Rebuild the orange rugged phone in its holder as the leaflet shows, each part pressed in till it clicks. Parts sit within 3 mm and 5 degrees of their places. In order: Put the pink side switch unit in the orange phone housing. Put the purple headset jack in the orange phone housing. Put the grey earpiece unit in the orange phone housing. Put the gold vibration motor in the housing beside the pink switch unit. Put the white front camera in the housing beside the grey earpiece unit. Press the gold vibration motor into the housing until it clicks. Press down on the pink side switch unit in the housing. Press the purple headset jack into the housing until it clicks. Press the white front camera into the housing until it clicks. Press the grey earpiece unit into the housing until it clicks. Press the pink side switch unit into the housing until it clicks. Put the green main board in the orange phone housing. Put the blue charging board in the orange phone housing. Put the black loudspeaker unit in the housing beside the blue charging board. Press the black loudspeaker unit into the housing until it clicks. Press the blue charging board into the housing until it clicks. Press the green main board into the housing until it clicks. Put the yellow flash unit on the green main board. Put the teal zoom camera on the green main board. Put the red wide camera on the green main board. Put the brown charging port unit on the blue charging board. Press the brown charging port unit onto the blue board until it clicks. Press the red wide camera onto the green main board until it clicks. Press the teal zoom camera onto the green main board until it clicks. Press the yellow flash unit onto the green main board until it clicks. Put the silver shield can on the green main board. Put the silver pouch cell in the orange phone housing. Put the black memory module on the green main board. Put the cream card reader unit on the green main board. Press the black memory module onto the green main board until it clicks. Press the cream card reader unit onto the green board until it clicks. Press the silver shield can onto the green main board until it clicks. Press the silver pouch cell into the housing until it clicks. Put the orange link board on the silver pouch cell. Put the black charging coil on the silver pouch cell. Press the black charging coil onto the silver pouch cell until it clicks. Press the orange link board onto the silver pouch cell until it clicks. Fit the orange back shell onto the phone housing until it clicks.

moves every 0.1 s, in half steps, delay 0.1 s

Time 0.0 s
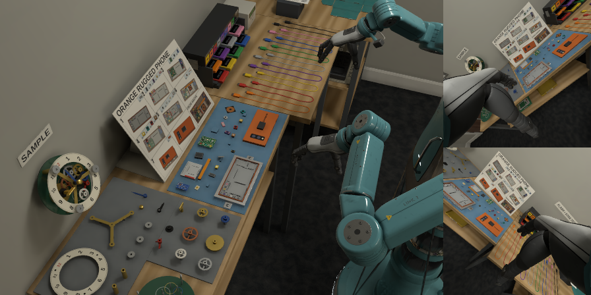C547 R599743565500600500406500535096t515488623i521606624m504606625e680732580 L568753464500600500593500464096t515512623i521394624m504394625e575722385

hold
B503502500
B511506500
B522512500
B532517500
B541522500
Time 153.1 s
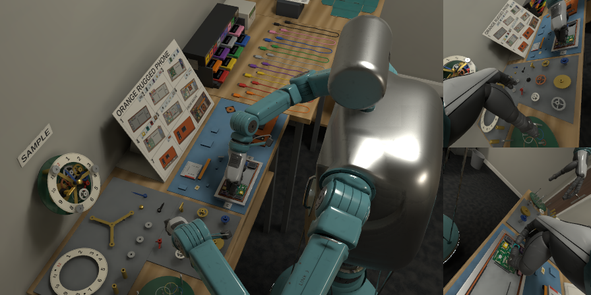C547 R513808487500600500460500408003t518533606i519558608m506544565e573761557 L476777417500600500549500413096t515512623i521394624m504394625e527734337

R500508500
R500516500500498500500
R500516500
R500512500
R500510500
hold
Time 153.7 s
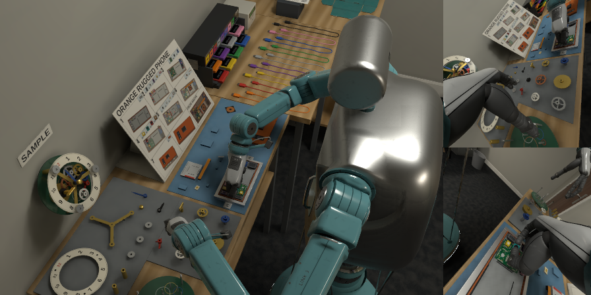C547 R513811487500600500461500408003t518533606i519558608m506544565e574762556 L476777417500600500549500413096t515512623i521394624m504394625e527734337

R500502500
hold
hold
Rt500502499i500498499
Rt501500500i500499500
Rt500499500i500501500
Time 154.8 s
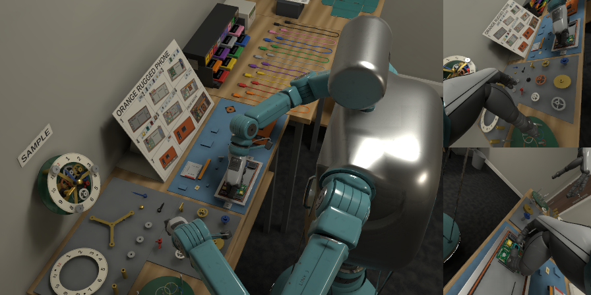C547 R513811487500600500461500408008t518530607i518562608m506544565e574762556 L476777417500600500549500413096t515512623i521394624m504394625e527734337

Rm500500506
Rm500500504
Rm500500502
Rm500500502
hold
R500496500
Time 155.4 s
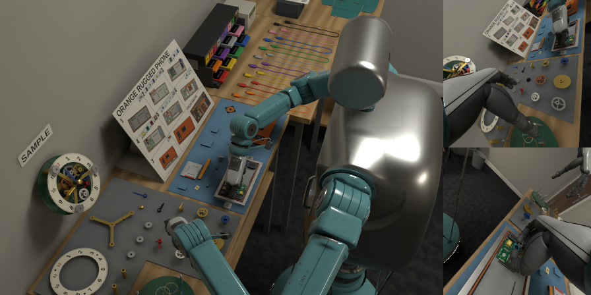C547 R513811487500600500461500408008t517530607i517564608m506543573e574762556 L476777417500600500549500413096t515512623i521394624m504394625e527734337

R500490500
R500484506500504500500
R500478515500512500500
R501480530500522500500
R503490544500530500500
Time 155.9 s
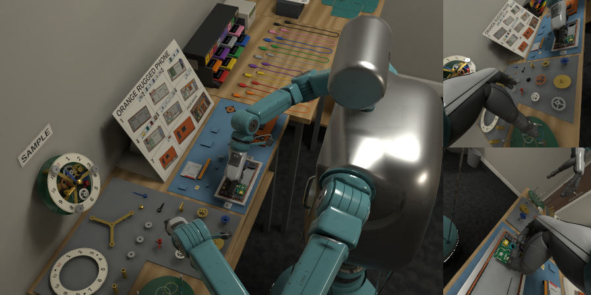C547 R513807489500600500455500411008t517530607i517564608m506543574e575761558 L475777417500600500549500413096t515512623i521394624m504394625e527734337

R502498558500534500500
R503502570500536500500e545486536
R501500577500536500500
R502500579500536500500
R502500579500536500500
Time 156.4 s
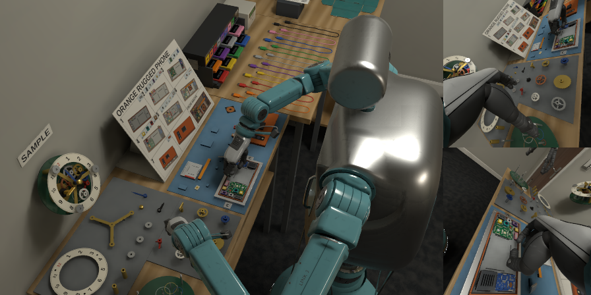C547 R513807509500600500426500432008t517530607i517564608m506543574e588758568 L476777417500600500549500413096t515512623i521394624m504394625e527733337

R502500579500536500500
R502500579502536499500
R502502579502536499500
R501500577500536500500
R502500579500536500500
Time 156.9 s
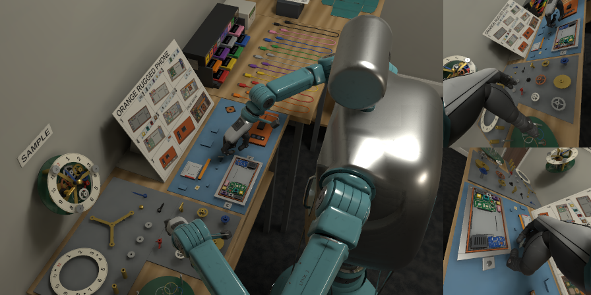C547 R514807528500600500409500458008t517530607i517564608m506543574e598754573 L476777417500600500549500413096t515512623i521394624m504394625e527733337

R502500579500536500500
R502500579501536502500
R502500579503536501500
R502500579502536499500
R504500572500536500500
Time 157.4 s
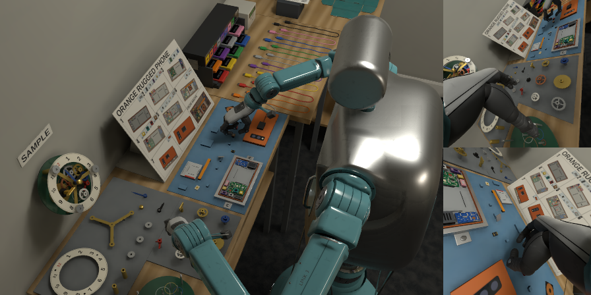C547 R515807549500600500400500490008t517530607i517564608m506543574e606750576 L476777417500600500549500413096t515512623i521394624m504394625e527734337

R502500562500536500500
R502500547500532500500
R500500532500528500500
R500502522502520499500
R499500513502512499500
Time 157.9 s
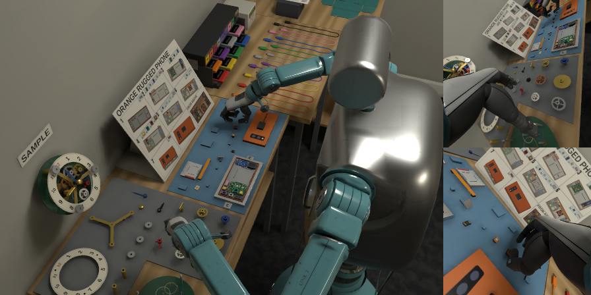C547 R515807563500600500402500521008t517530607i517564608m506543574e609750576 L476777417500600500549500413096t515512623i521394624m504394625e527734337

hold
hold
R500500500
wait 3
R499512498500504500500
R501524497498506501500
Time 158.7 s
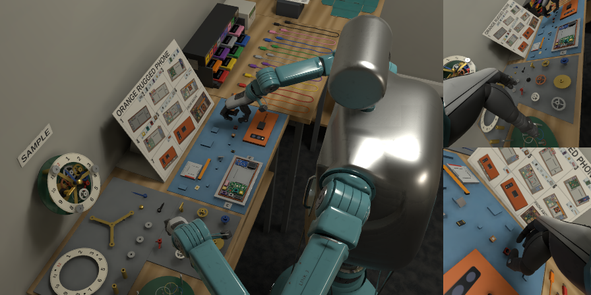C547 R515807564500600500403500523008t517530607i517564608m506543574e609751576 L476777417500600500549500413096t515512623i521394624m504394625e527734337

R501530497
R500530500500502500500
R500526500
R500518500
R500512500
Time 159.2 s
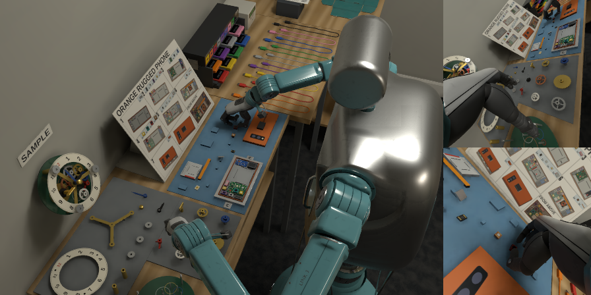C547 R515814564500600500403500526008t517530607i517564608m506543574e609754574 L476777417500600500549500413096t515512623i521394624m504394625e527734337

R500508500
hold
hold
hold
Rt501505500i501494500
hold
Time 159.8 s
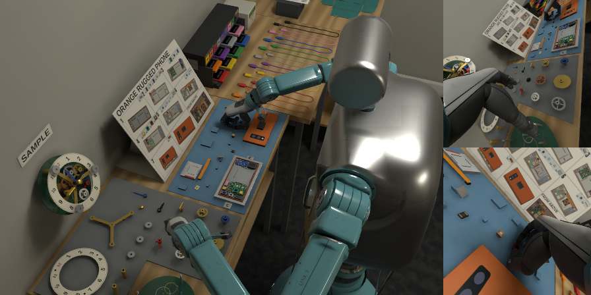C547 R515815564500600500403500526007t517531607i518563608m506543574e609754574 L476777417500600500549500413096t515512623i521394624m504394625e527734337

Rt500504500i501494500
Rt500498500i500499499
Rt500499499i500497498m500500499
Rt500501498m500500497
hold
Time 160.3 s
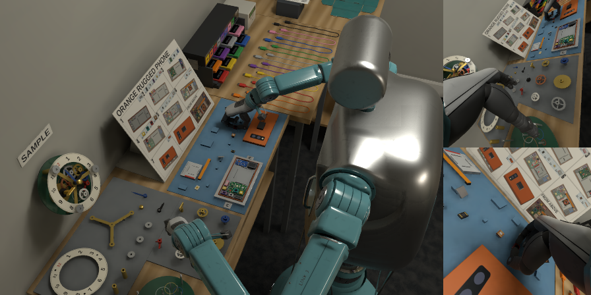C547 R515815564500600500403500526003t518532606i518558608m507543573e609754574 L476777417500600500549500413096t515512623i521394624m504394625e527734337

Rt500504499i500497499m500500497
Rt500503499i501496499m500500497
Ri501496498m500500497
Rt500504498m500500497
R500496500m500500497
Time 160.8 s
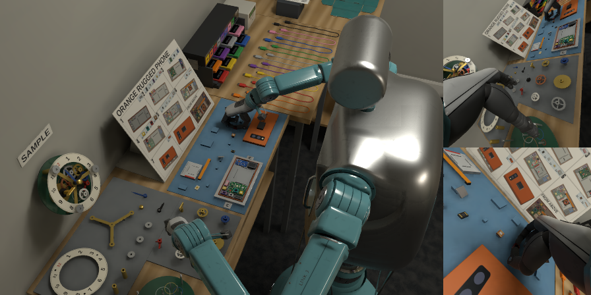C547 R515815564500600500403500526002t518533606i519558608m507543568e609754574 L476777417500600500549500413096t515512623i521394624m504394625e527734337

R500490500
R500482496500496500500m500501498
R499476487500488500500
R498472473500478500500
R495468457500470500500
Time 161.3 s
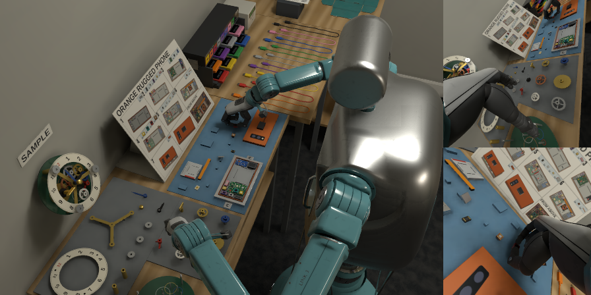C547 R515811562500600500402500520003t518534606i519558608m507544565e609753575 L476777417500600500549500413096t515512623i521394624m504394625e527734337

R495474441500464500500
R493484431500462500500e482496503
R493494425500464500500e475504497
R492498423500464500500
R492500423498464501500
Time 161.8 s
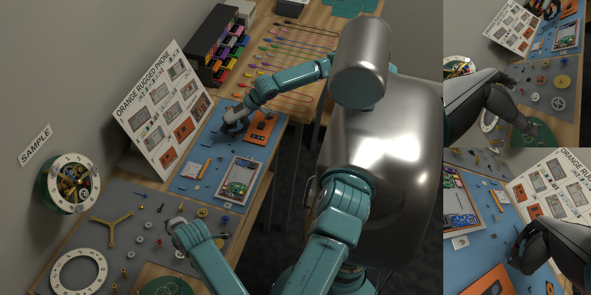C547 R513806545500600500401500487003t518534606i519558608m507544565e605751576 L476777417500600500549500413096t515512623i521394624m504394625e527734337

R492500423498464501500
R494500422500464500500
R494500422500462500500
R492500423500462500500
R492500423500464500500
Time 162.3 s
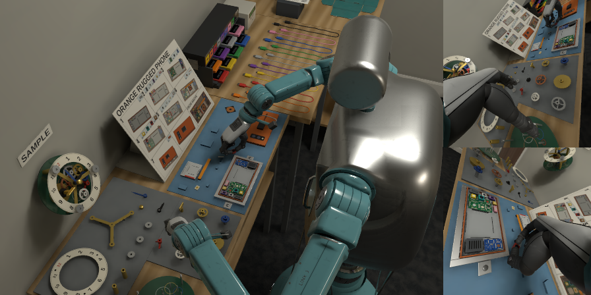C547 R511806522500600500413500451003t518534606i519558608m507544565e594756571 L476777417500600500549500413096t515512623i521394624m504394625e527734337

R492500423499464498500
R494500422499464498500
R492500423498464501500
R492500423498464501500
R495500429500464500500
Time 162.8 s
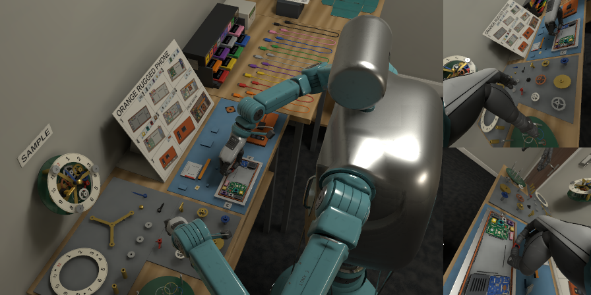C547 R509807503500600500432500427003t518534606i519558608m507544565e584759565 L476777417500600500549500413096t515512623i521394624m504394625e527734337

R495498440500464500500
R496500454500466500500
R498500468500472500500
R498502479500480500500
R499504487500488500500
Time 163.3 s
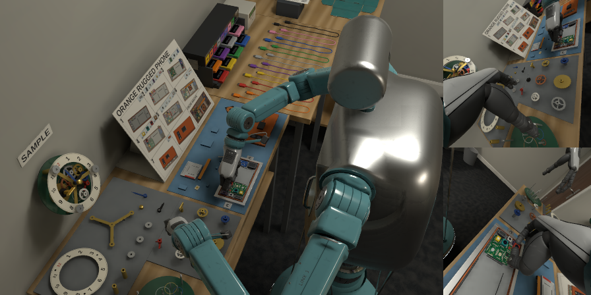C547 R508806490500600500456500410003t518534606i519558608m507544565e572759558 L475777417500600500549500413096t515512623i521394624m504394625e527734337

R500504494
hold
R500500500
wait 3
R501508502500498500500
R501518502500496500500
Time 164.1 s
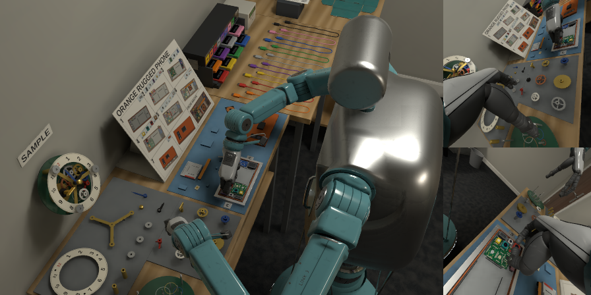C547 R508807488500600500459500409003t518534606i519558608m507544565e571759556 L476777417500600500549500413096t515512623i521394624m504394625e527734337

R501520502
R500514500
R500510500
R500506500t501503499i501495498
hold
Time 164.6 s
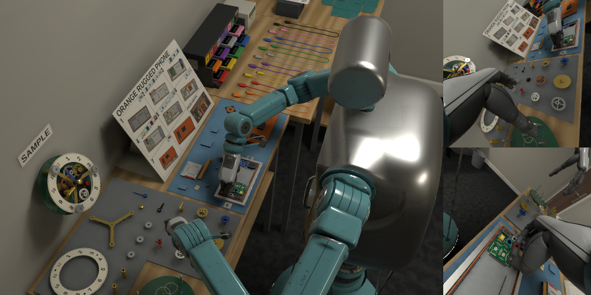C547 R508811489500600500461500408003t518534606i519558608m507544565e571760556 L476777417500600500549500413096t515512623i521394624m504394625e527734337

hold
Rt500502499i500497498
Rt500501499i500499499
Rt500499500i500501500
Ri500502500
